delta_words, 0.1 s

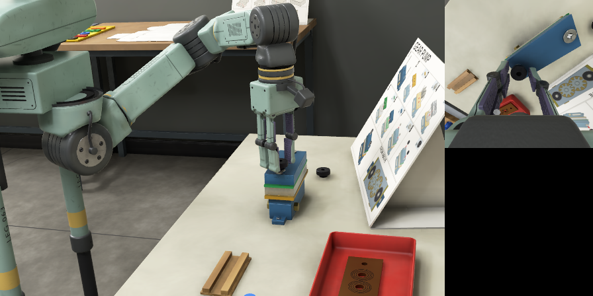R 78 422 1114, 0 100 0, 80 0 60, 36. Base. Camera 1406, -2 34 94, 100 7 0

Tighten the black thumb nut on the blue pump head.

R ccw 28 B500500500
